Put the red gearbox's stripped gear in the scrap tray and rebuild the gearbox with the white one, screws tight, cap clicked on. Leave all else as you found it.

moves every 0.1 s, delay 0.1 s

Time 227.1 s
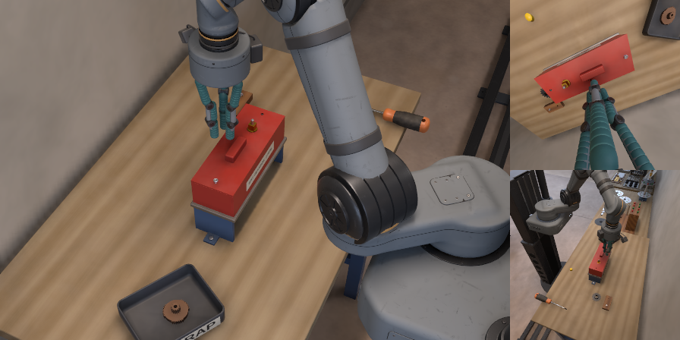C548 R485719477500600500494500400017e511615432

R506506550501468501500
R506507550501468501500
R506510549501468501500
R505514548501468500500
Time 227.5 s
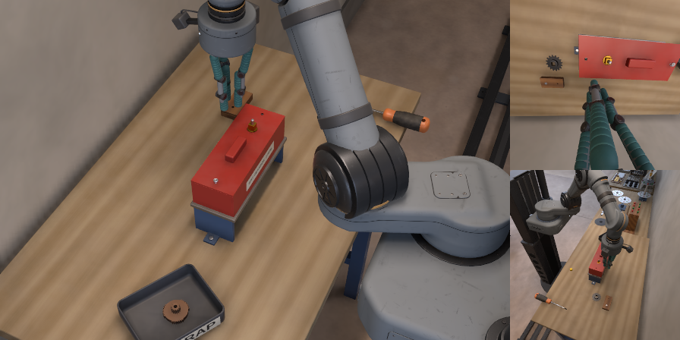C548 R487722499500600500541499409017e510620450

R505519546501467500500
R505524544500467501500
R505526544501468501500
R504527543501468501500
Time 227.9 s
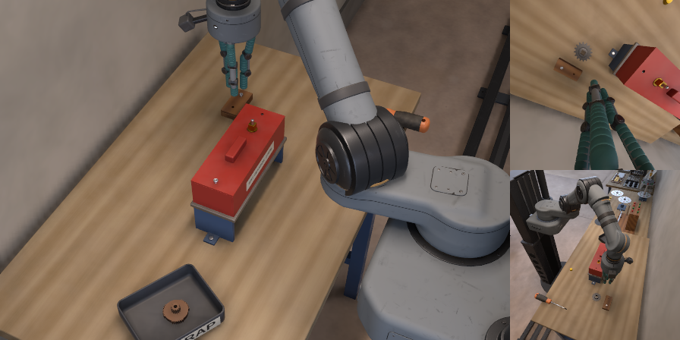C548 R490731520501600499579499439017e511630469

R504528542501468501500
R504528542501468501500
R504525536501471501500
R503523528501476501500
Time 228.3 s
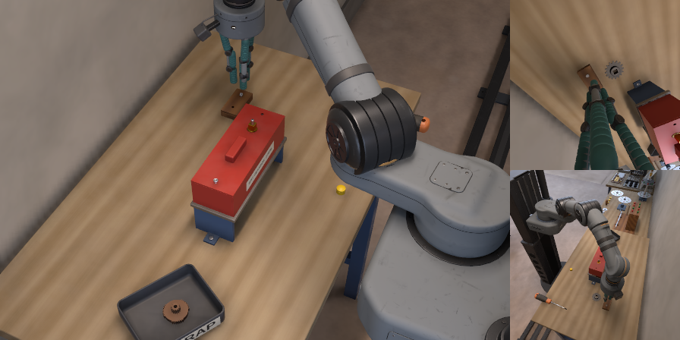C548 R492743538501600499599499483017e513644487

R500520517501482501500
R499517506501487501500
R498511501501492501500
hold
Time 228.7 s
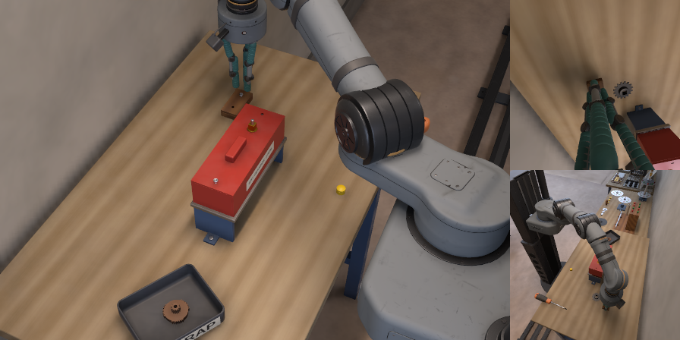C548 R493751544500600499600500508017e514654495

hold
hold
hold
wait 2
R498502494
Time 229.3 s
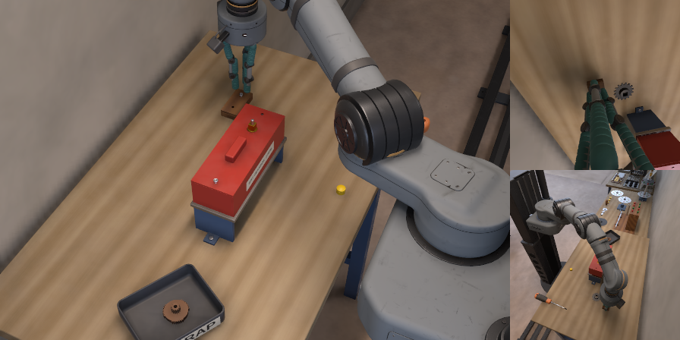C548 R493752544500600500600500509017e514654494

R497505490
R497508492
R499509497500500500489
R500507499
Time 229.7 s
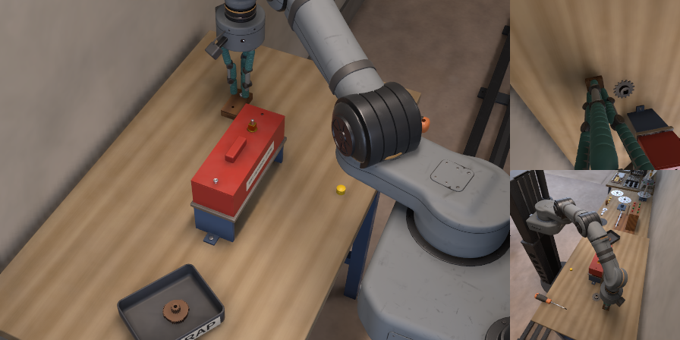C548 R492754541500600500600500509017e513653493

hold
R500501500
hold
hold
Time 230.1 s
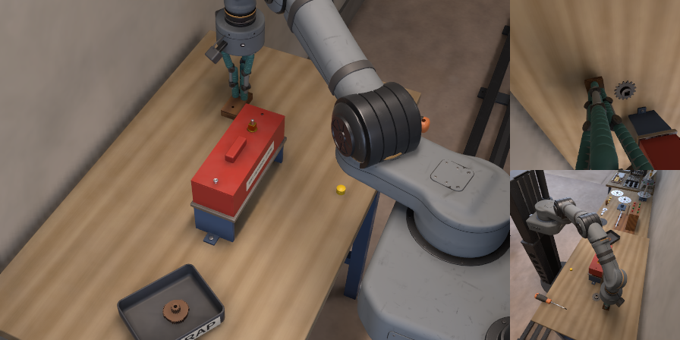C548 R492756541500600500600500509008e513655493

R500500500500500500497
hold
R500500500
hold
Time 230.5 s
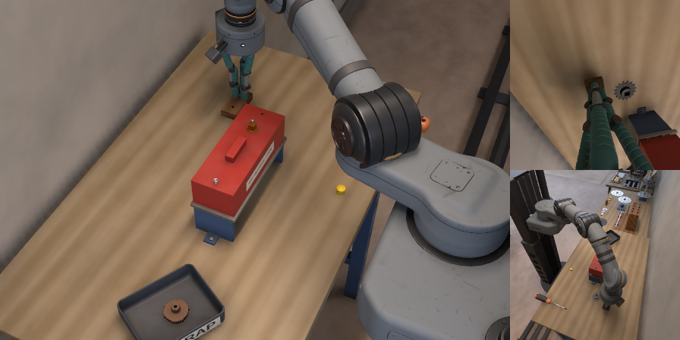C548 R492756541500600500600500509008e513654493

hold
R500493500
R500485499500498500500
R501477495500491500500
R502472490500482500500
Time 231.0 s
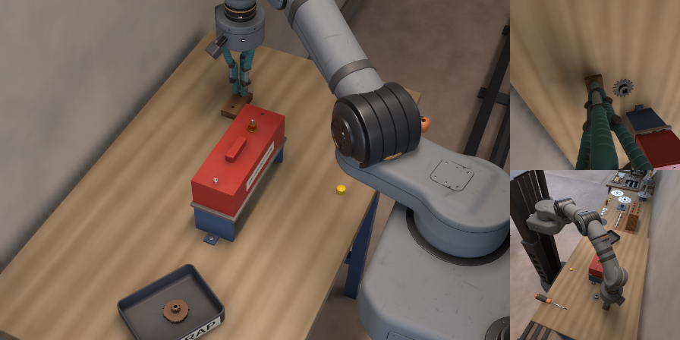C548 R492751540500600500599500512008e513652492

R504472482500469500500
R505476475500457499500
R505478472500452499500
R505478472500452499500
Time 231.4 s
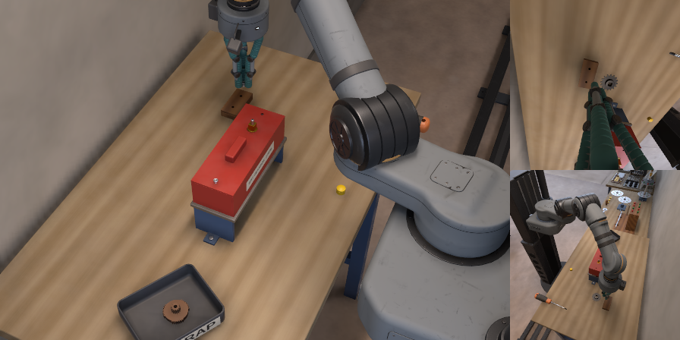C548 R494740532500600501580500560008e514638486

R506479473499452499500e504474478
R506479473499451499500
R505479472499451499500
R505479472499451499500
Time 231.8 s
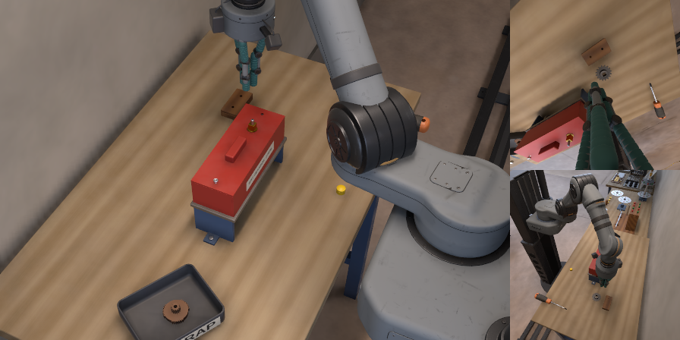C548 R496730520500600501518499598008e517625476

R506480473499451499500
R506481472499452499500
R506486469499452499500
R507490467499452499500
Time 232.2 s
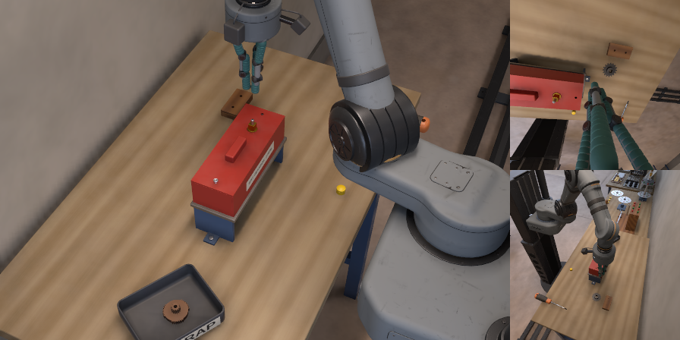C548 R498722507500600501447499585008e520615465

R507493469499455499500
R506495473499459499500
R504500481499466500500
R502506489499473500500
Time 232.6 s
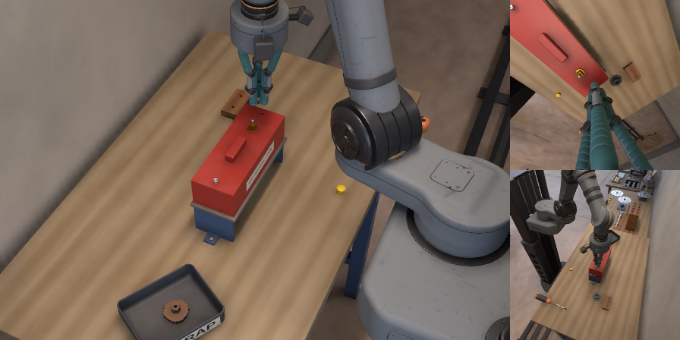C548 R501719495500600501406500535008e525608456

R501510496500479500500
R500511499500484500500
R500507500499491500500
R500502500500497500500
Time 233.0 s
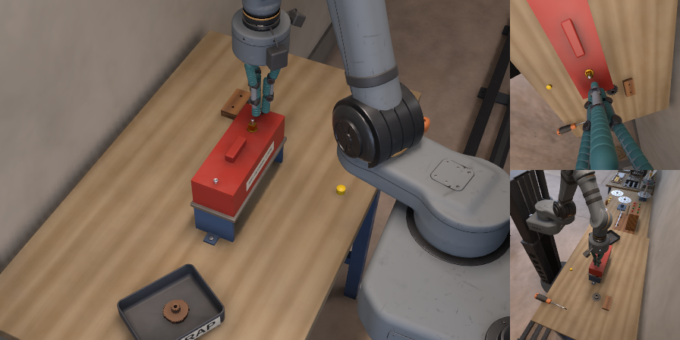C548 R501723493500600500400500506008e525608456

hold
hold
hold
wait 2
R500501501
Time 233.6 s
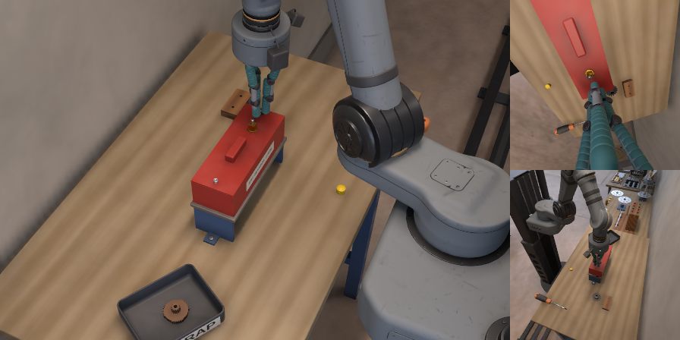C548 R501723493500600500400500505008e525608457

R501501502
R502502504
R503502504
R503502504
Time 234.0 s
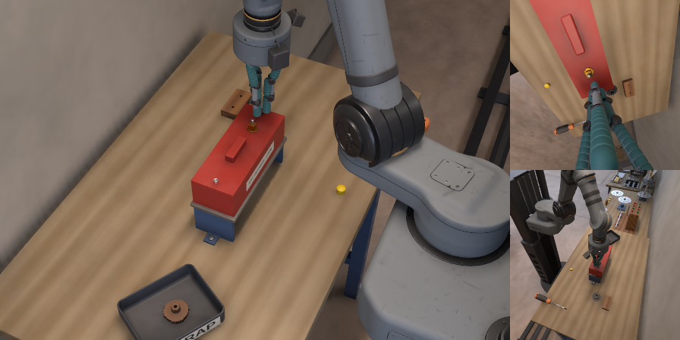C548 R502724494500600500400500505008e525609458

R502502504
R501502503
R501503502
R501504501
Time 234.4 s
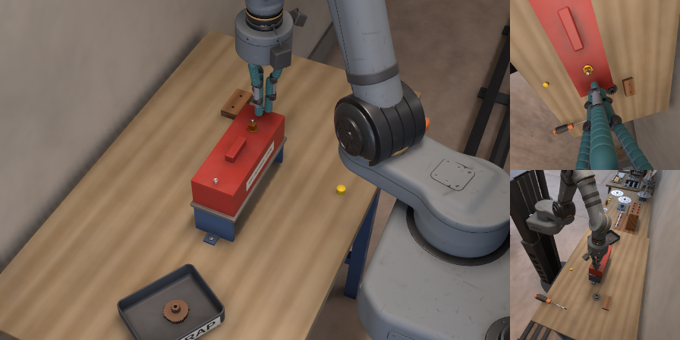C548 R503724495500600500400500505008e525609459

R501505500
R500505500
R500505500
R500503500
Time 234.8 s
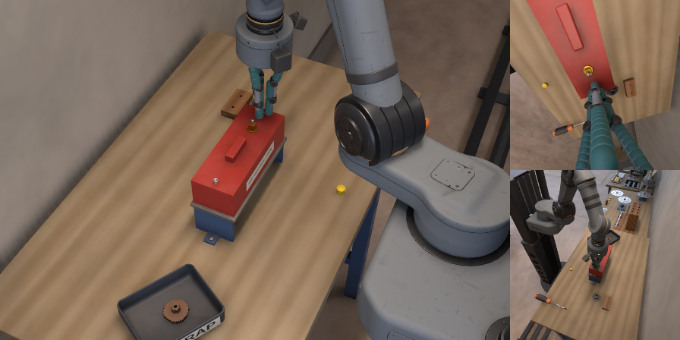C548 R503726495500600500400500505008e524610460

R500500500
hold
hold
hold
hold
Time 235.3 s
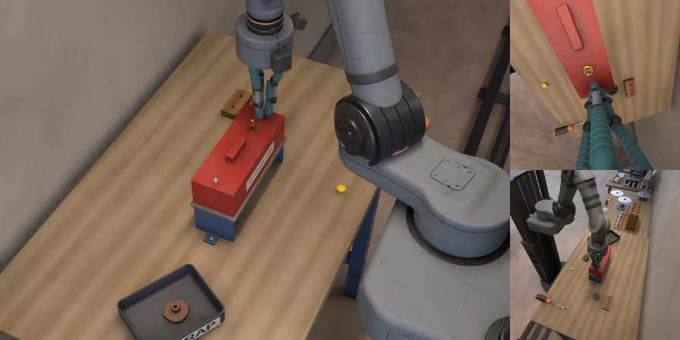C548 R503726495500600500400500505008e524610460

hold
R500501500500524500500
R501501500500548500500
R501501500499556500500
R501501500499556500500
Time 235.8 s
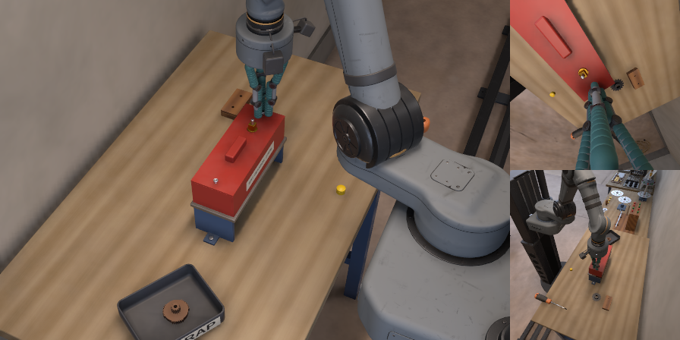C548 R503726495500600501408499539008e524610460

R501501500500557500500
R501501500500557500500
R501501500499557500500
R501501500499556500500
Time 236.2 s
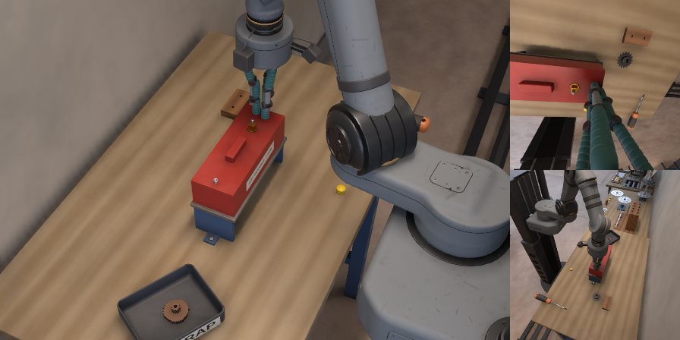C548 R503726495500600501470499595008e522611458

R501501500500556500500
R501501500500557500500
R501501500500557500500
R501501500500557500500
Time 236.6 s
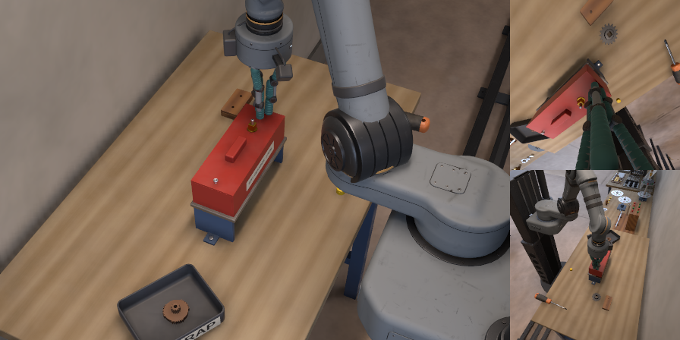C548 R503727495500600500562500579008e520612456

R501501500500557500500
R501501500500556500500
R501501500500556500500
R501501500500557500500
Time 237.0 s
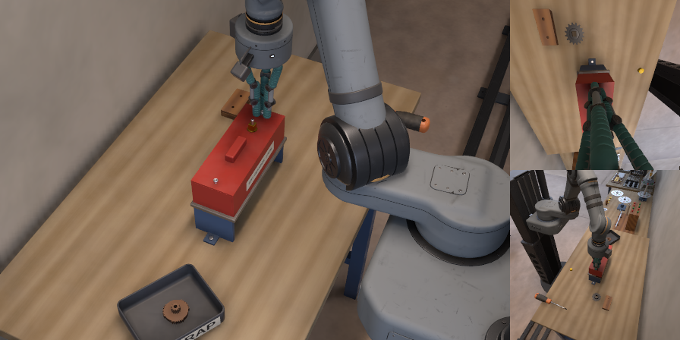C548 R503727495500600500599500516008e520613455

R501501500500557500500
R501501500500556500500
R501501500500556500500
R501501500500557500500
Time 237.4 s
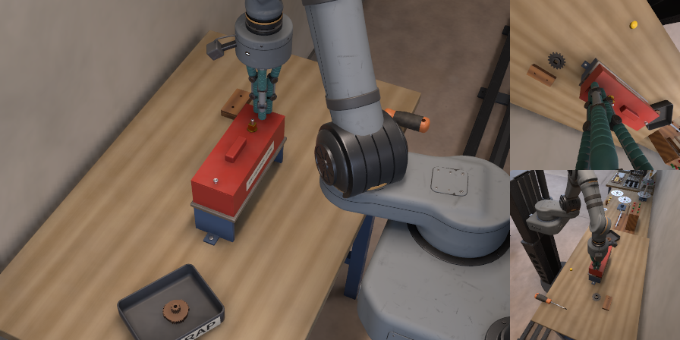C548 R503727495500600500576500435008e519614454

R501501500500557500500
R501501500500556500500
R501501500500556500500
R500501500500557500500
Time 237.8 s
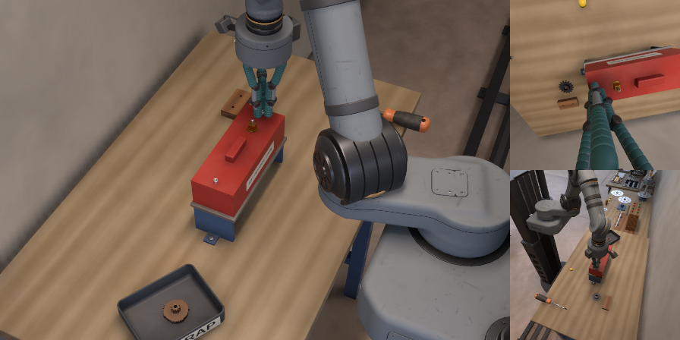C548 R503727495500600500490500401008e518616452

R500501500500557500500
R500501500500553500500
R501499501500533500500
R501497501
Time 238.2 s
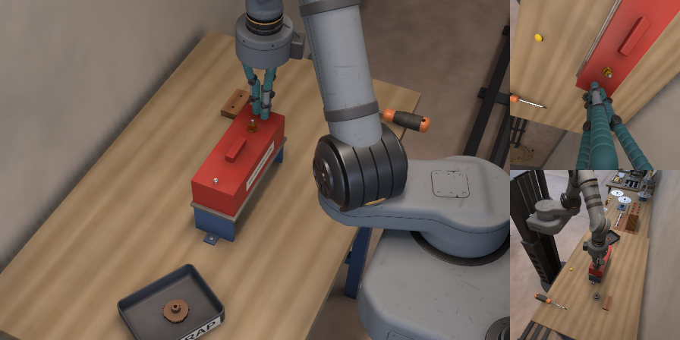C548 R503727495500600500426500433008e518617451

hold
hold
R501500500500500500500
hold
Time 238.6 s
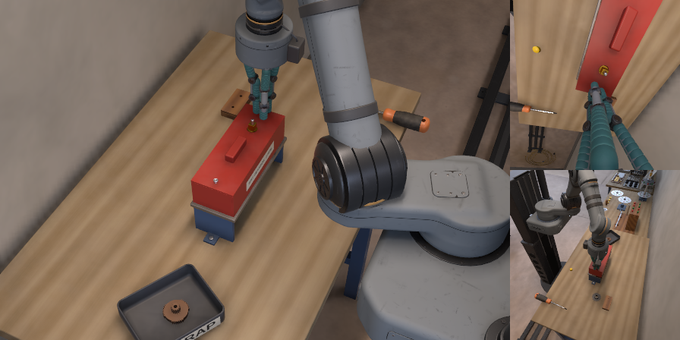C548 R503727495500600500420500441008e518617451

hold
hold
R500500500
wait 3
R500500500500500500509
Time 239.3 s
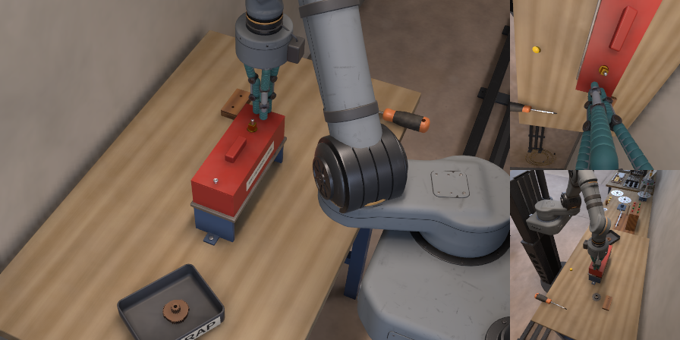C548 R503727495500600500419500441008e518617451

hold
hold
R500500500
R500498500
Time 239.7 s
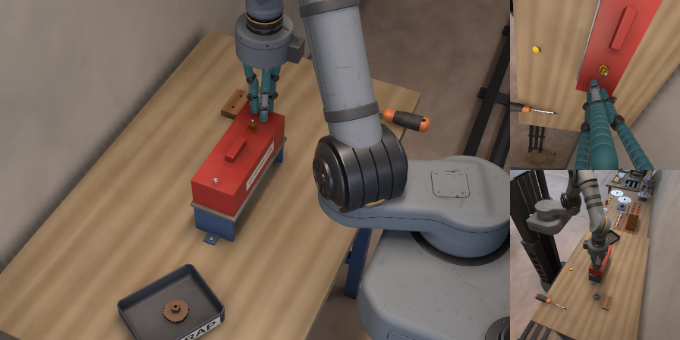C548 R503727495500600500419500441017e518617451

R500490500
R502481501501498500540
R508477502501494501540
R517480504502489503540
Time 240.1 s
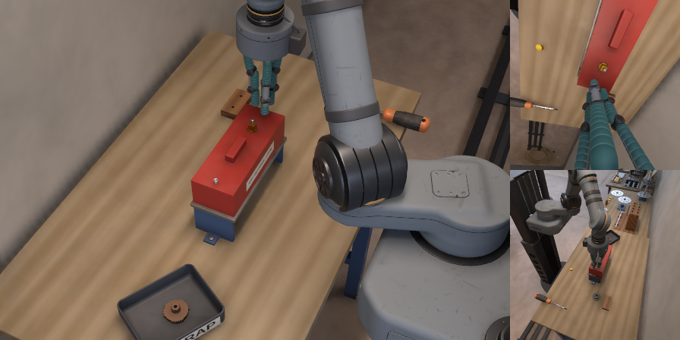C548 R504721496500600501421500439020e519615449

R529492508503480505540
R540505511505473506534
R545512513506469507500
R546514513506467508500
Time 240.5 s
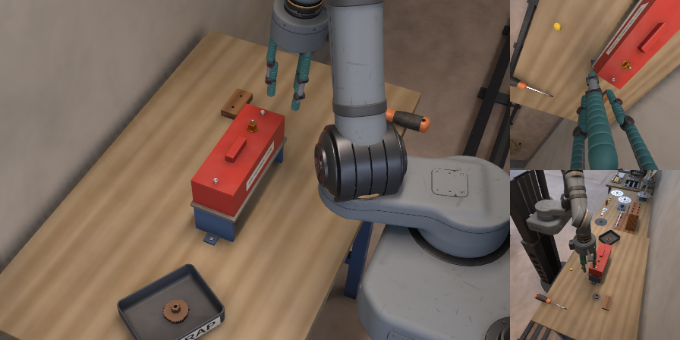C548 R517719499491599506445499417054e528611448

R547515513506467508500
R548515513506466507500
R548516513507465507500
R549516513507465508500
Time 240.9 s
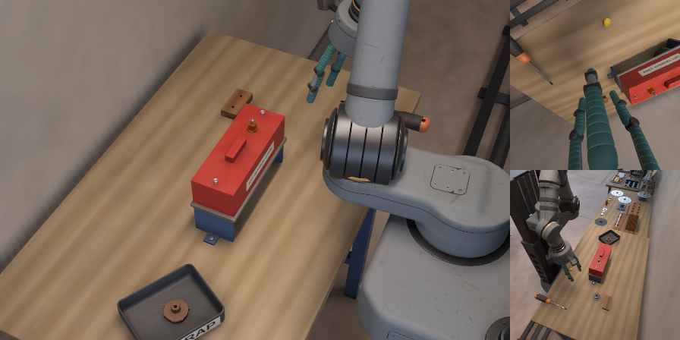C548 R538726505476597506492504400065e544612458

R549516512507465508500
R549516512507465508500
R549516512507465508500
R550516512507465508500
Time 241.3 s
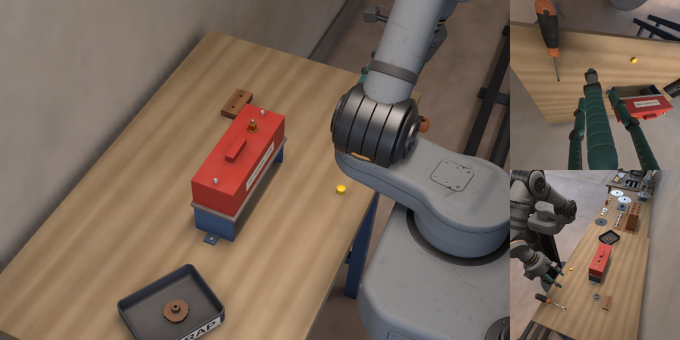C548 R562734511460592497547518414066e570624477

R549516511507466508500
R547516511508468508500
R542515508510473510500
R535515505512480513500
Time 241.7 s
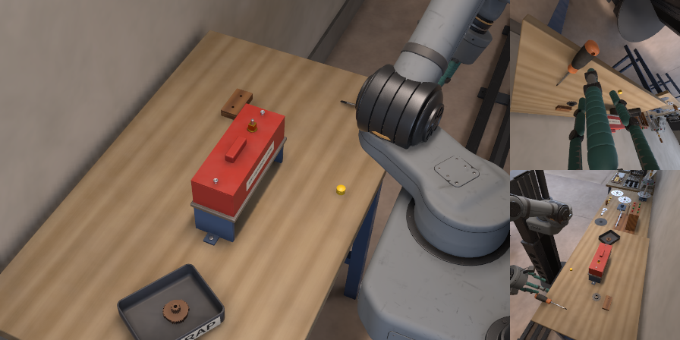C548 R581740515453587487576532444066e587634488

R527514503514489516500
R520513500516496518500
R514513498516501520500
R511513496516505521500
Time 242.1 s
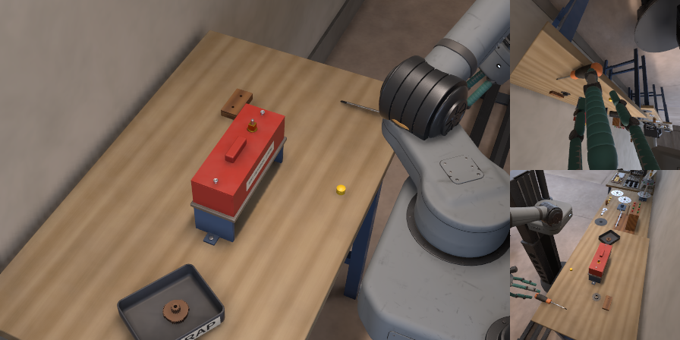C548 R592746515434575497571561465066e608646490

R509513497516507522500
R509512497516507522480
R507512498516509521500
R505513499515511520500
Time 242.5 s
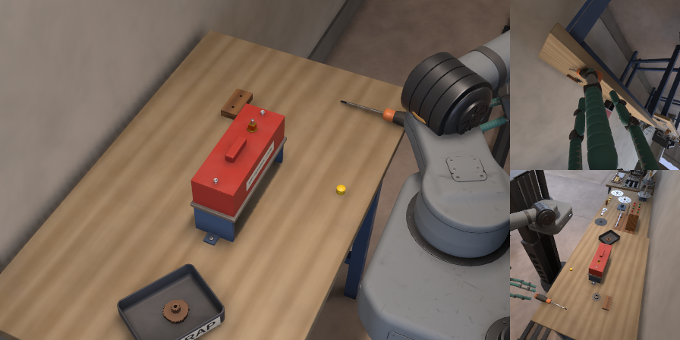C548 R596751514414547519542588477063e630665484

R504513499514512519500
R503512500513512517500
R502509501510509512500
R501506500506506508500
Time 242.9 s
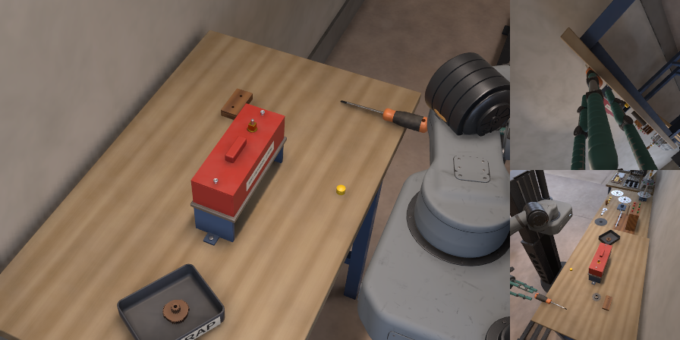C548 R597757514410515541513599492045e642689475

R500504500503503504500
hold
R500500500
hold
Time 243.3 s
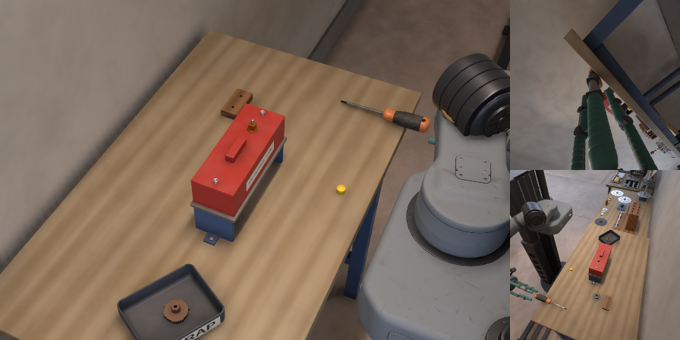C548 R598758514411508545507600496046e644697472

hold
hold
hold
R495501502500500501500
R490502504
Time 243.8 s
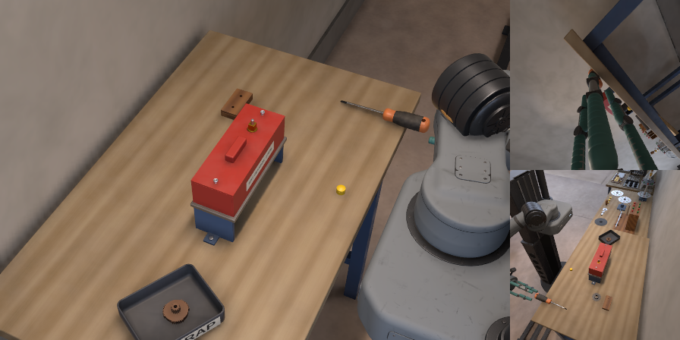C548 R597758514411508545507600496045e643697472

R483503508501500502500
R480503510
R482503509
R487501507
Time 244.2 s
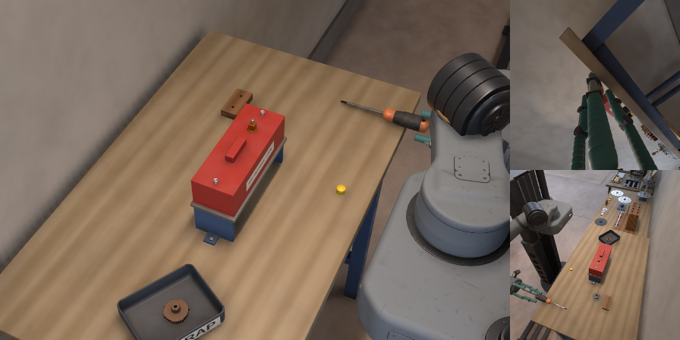C548 R589759518411506545505600497045e639699476

R492500504
R495500502500501500474
R497501501
R498500501500500500500
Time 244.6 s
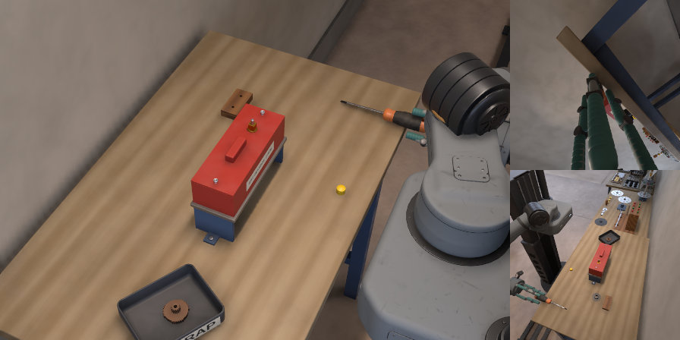C548 R587759519411506546505600497045e637698477

hold
hold
hold
hold
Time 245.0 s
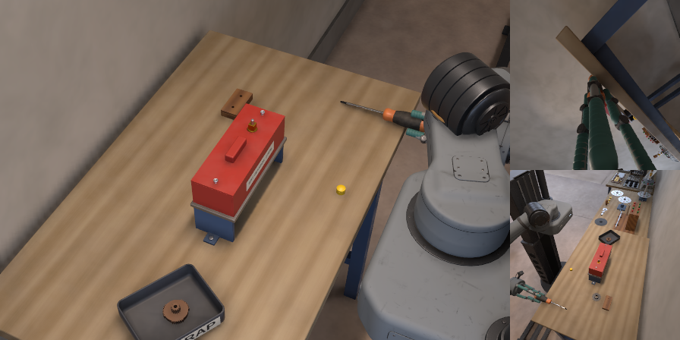C548 R586759519411506546505600497031e637698477

hold
hold
R498493501
R494486503500500499500
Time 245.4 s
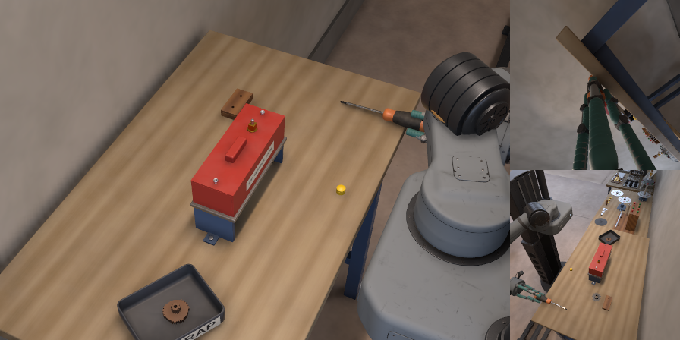C548 R586759519411506546505600497031e637698477

R484478508498500497500
R473472513498499495500
R468467513499497492500
R469463511502495490500
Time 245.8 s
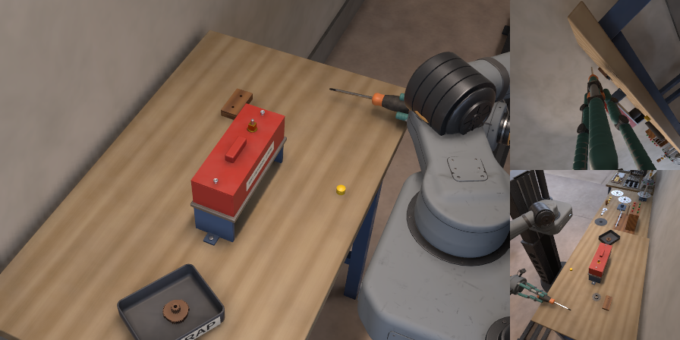C548 R578749524412514545513599495031e632684482

R472458506506492487500
R475455502510488485500
R477454499512486483500
R479453498514485483500
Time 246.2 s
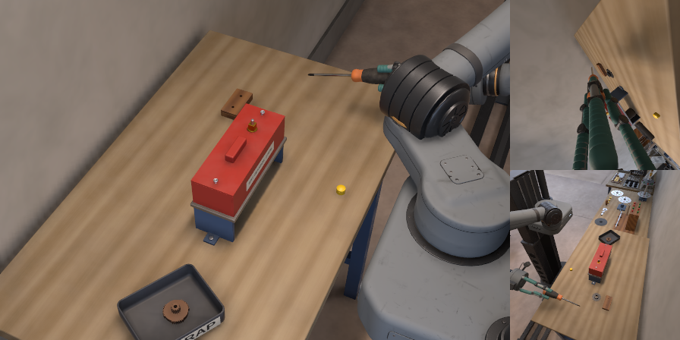C548 R566730526412530536535593507031e617656486

R479453498514484482500
R479453498514484482500
R476455496515482482500
R473458494516479482500
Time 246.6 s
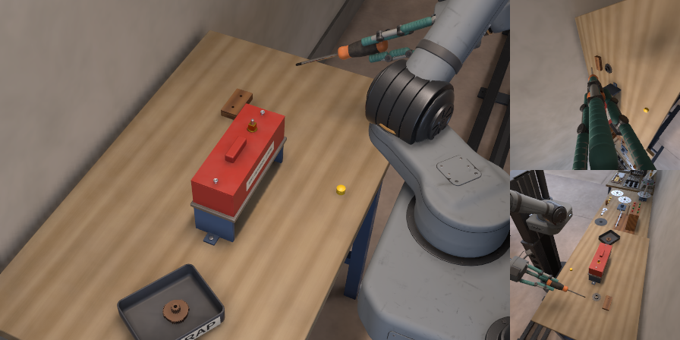C548 R556710525417550524556575536031e595629482

R470461491517475481500
R468465488518471480500
R464469486519468479500
R462471484520465479500
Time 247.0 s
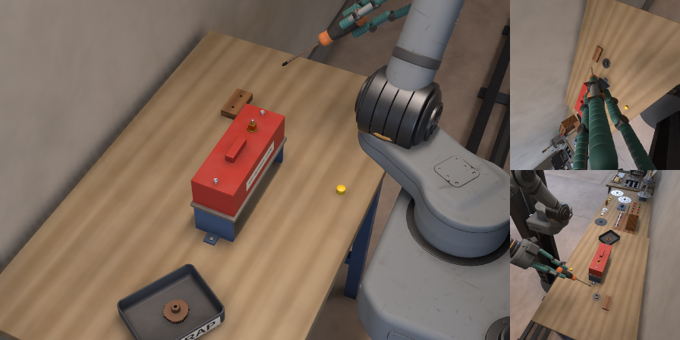C548 R543693520430571508552542574031e572613472

R462474482520462480500
R463476480519460480500
R465480478517459482500
R466485476515458483500
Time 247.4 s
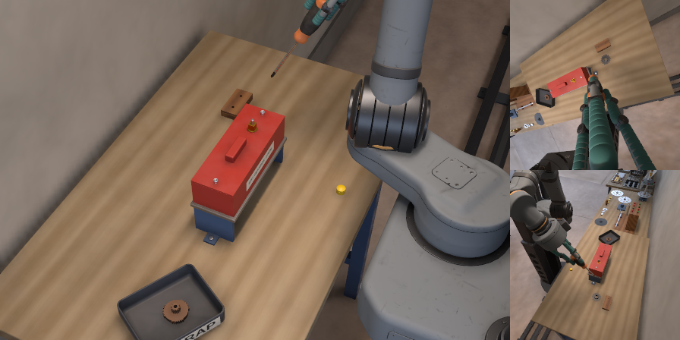C548 R525681511459591497498502600031e548604455

R469490474513456485500e472497479
R470493472511454485500
R471495471510454485500
R474496473509456486500
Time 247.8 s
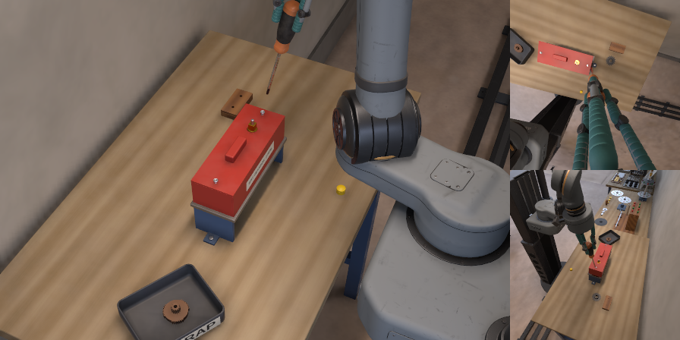C548 R513678501483598495440494580031e539603448

R479498478506464489500
R485502485504475493500
R492509493502487497500
R498514498
